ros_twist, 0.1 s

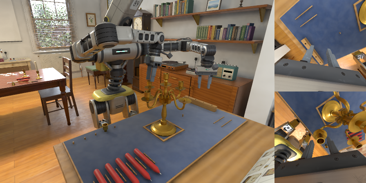R 302 64 1086, 1 -20 -98, 97 -25 6, 43. L 425 377 1014, 0 0 -100, -66 -75 0, 43. Base. Camera 941 -453 1316, -78 52 -35, 56 83 -1

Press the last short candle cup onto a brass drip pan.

right_twist: {linear: {x: -0.005, y: -0.094, z: 0.022}, angular: {x: 0.32, y: -0.02, z: 0.42}}
right_gripper: {position: 0.043}
left_twist: {linear: {x: 0.000, y: 0.000, z: 0.000}, angular: {x: 0.00, y: 0.00, z: 0.00}}
left_gripper: {position: 0.043}
cmd_vel: {linear: {x: 0.000, y: 0.000}, angular: {z: 0.00}}
